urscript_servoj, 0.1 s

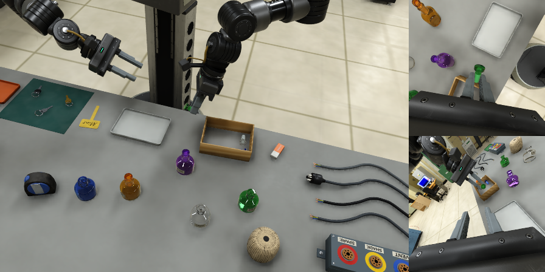R joints 70 -1 -65 77 -55 12 -98, 480 219 992, -25 88 -41, 91 6 -42, 36. L joints 110 74 -111 120 -65 0 -109, 467 414 924, 28 -21 -94, -88 -44 -17, 12. Torso joints 690. Camera 1121 701 1613, -62 -23 -75, -43 90 8
servoj([1.2177, -0.0089, -1.1281, 1.3473, -0.9636, 0.2152, -1.7116]) # right
rq_move(172) # right
servoj([1.9124, 1.2885, -1.9422, 2.0911, -1.1298, 0.0041, -1.9045]) # left
rq_move(228) # left
set_torso([0.690])

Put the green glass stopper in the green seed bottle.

servoj([1.8707, 1.3045, -1.8949, 2.1938, -1.0102, -0.0159, -1.7363]) # left
rq_move(255) # left
